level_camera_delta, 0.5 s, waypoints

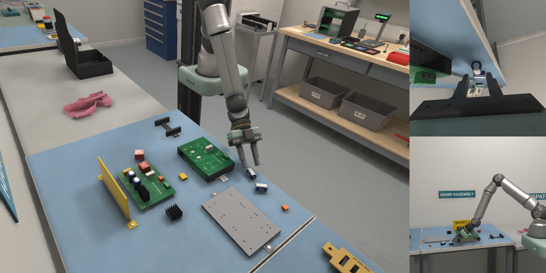R 201 590 662, 25 64 -73, 95 0 32, 37. Base. Camera 1485, 4 59 81, 100 -7 0

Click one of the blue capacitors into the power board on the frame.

R505528486500498499500 B500500500
